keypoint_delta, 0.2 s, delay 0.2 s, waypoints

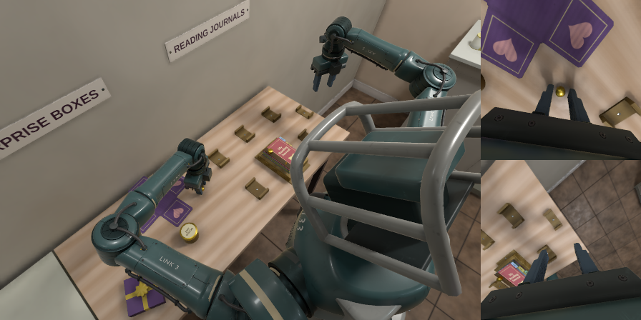R 294 644 779, 2 100 1, 92 -2 40, 51. L -147 805 447, 0 100 0, 22 0 98, 29. Base. Camera 822, -1 82 57, 100 1 0

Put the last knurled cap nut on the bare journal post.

R500500500 L500506500500500500500500500 B500500500
